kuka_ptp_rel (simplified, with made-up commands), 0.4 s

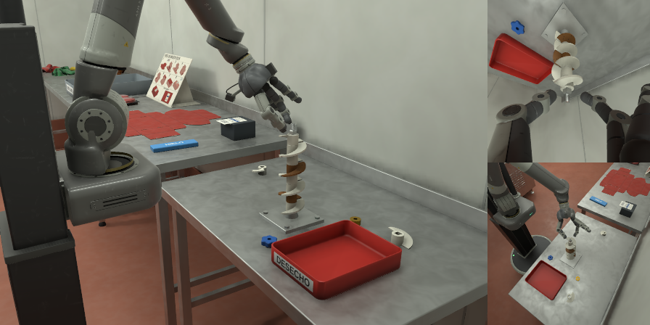R joints 19 12 44 123 -74 57 9, 570 51 303, 44 -38 -82, 73 68 8, 44, tips 0 -35 176, 30 125 157, 0 33 178, -30 125 157. Torso joints 741. Camera -141 -956 610, 47 82 -33, 86 -50 -1

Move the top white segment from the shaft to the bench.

PTP_REL {A1 -0.91, A2 4.32, A3 -2.71, A4 0.26, A5 -5.94, A6 -1.83, A7 5.05}
